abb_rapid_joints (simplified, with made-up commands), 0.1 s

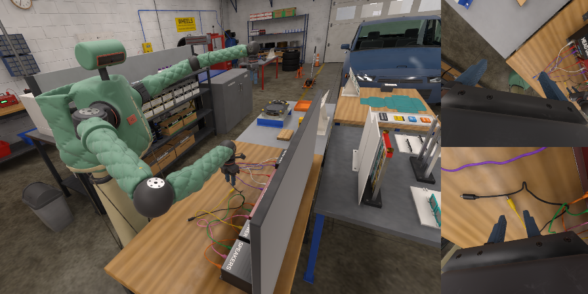R joints 76 45 -96 114 -106 79 -150, 669 -148 81, 0 -1 -100, 66 -75 0, 36. L joints 110 58 -98 85 -81 99 -143, 839 495 468, -1 0 -100, 18 -98 0, 110. Torso joints 809. Base. Camera 756 -1053 814, -12 86 -49, 99 8 -10
T_ROB_R: MoveAbsJ [76.2,45.2,-96.5,114.3,-106.4,79.4,-150.2], v10, fine, tool0;
T_ROB_R: g_MoveTo 36.4;
T_ROB_L: MoveAbsJ [109.6,58.2,-98.3,85.1,-80.5,99.0,-142.8], v10, fine, tool0;
T_ROB_L: g_MoveTo 110.0;
Set_torso [808.8];
Set_base [0.0,0.0,0.0];

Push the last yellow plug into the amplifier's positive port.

T_ROB_R: MoveAbsJ [76.1,44.8,-96.5,114.2,-106.2,79.2,-151.7], v60, fine, tool0;
T_ROB_L: MoveAbsJ [109.6,58.2,-98.3,85.2,-80.5,99.1,-142.7], v10, fine, tool0;
Set_base [0.1,0.2,0.0];
